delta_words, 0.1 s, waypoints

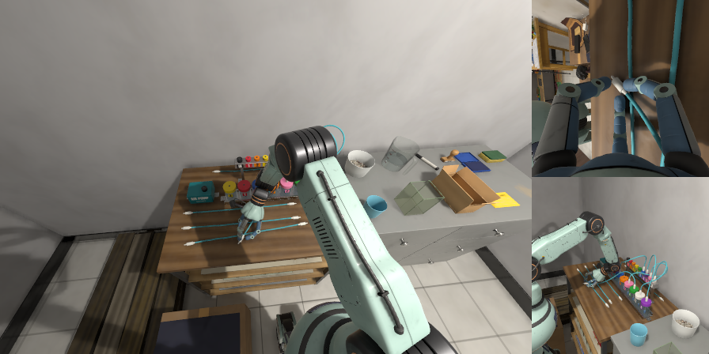R -94 734 303, -38 70 -60, 36 71 60, 23, tips 0 -24 147, 15 5 143, -17 8 145. Base. Head -6 50. Camera 1552, 0 77 64, 100 0 0

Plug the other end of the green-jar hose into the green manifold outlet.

R left 1 down 4 tipaway 0 open 42t500492500i523525504m481515502 B500500500 E497500
